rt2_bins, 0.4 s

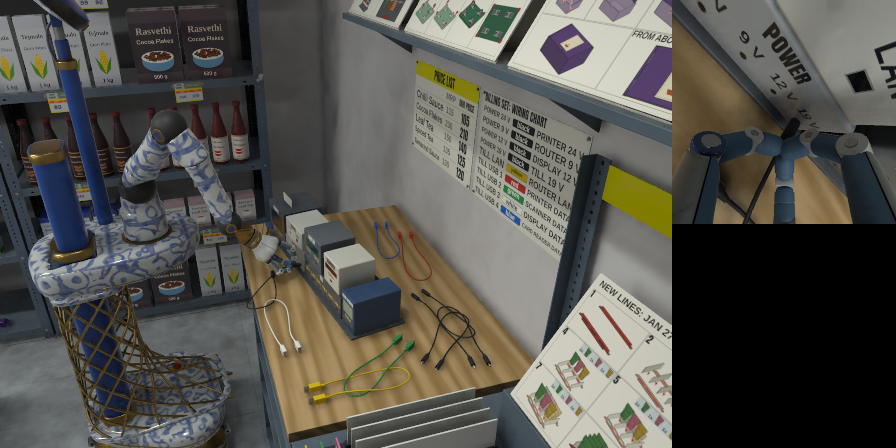R 456 -294 887, 70 -10 -71, 22 -91 35, 0, tips 0 -10 133, 4 2 131, -8 6 134. Base. Camera 0 -1678 1790, 36 81 -46, 91 -41 -2

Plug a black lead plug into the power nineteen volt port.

0 115 124 122 127 120 128 247 128 128 128 128 128 128 128 128 128 128 128 128
